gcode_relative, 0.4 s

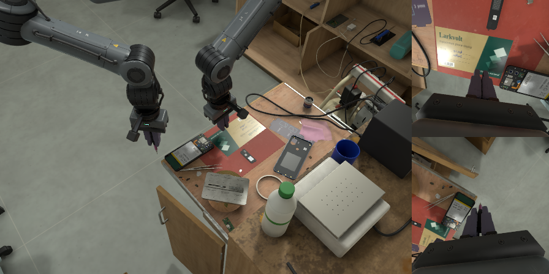R 498 -29 853, 0 0 -100, -41 -91 0, 11. L 454 199 797, -5 13 -99, 41 -90 -14, 7. Camera 1137 -33 1696, -58 15 -80, 26 97 -1

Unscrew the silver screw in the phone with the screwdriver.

T1 G91 G1 X-1.3 Y32.9 Z-8.8 A0.0 B0.1 C-9.1 S0.0
T2 G91 G1 X0.0 Y0.0 Z0.0 A0.0 B0.0 C0.0 S8.3
